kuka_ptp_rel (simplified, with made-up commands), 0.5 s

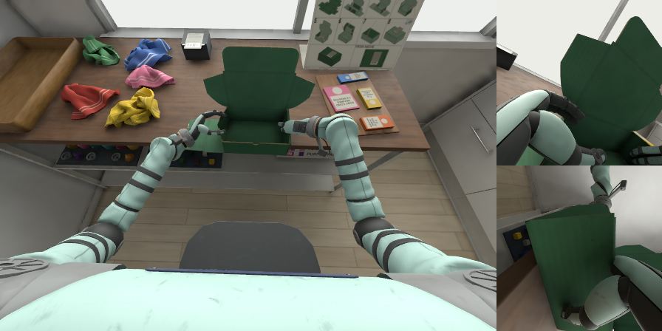R joints 24 18 -7 102 78 -74 -64, 535 -117 791, 63 16 -76, -2 98 19, 8, tips 12 23 105, 18 43 106, 3 45 106. L joints 17 29 -17 96 119 -32 5, 510 104 836, 6 -99 -14, -99 -4 -16, 47, tips 16 -10 104, 18 -69 105, 4 -71 105. Torso joints 197. Base. Head 2 55. Camera 150 5 1294, 41 1 -91, 3 -100 0

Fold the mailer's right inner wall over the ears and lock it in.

R: GRIP(0.0)
R: SET_thumb({thumb_x -0.2, thumb_y 3.8, thumb_z -1.2})
R: SET_index({index_x -1.0, index_y -3.3, index_z -0.6})
R: SET_middle({middle_x -0.1, middle_y -2.1, middle_z -0.6})
L: PTP_REL {A1 0.02, A2 0.04, A3 -0.03, A4 0.05, A5 -0.06, A6 0.06, A7 0.06}
L: GRIP(47.1)
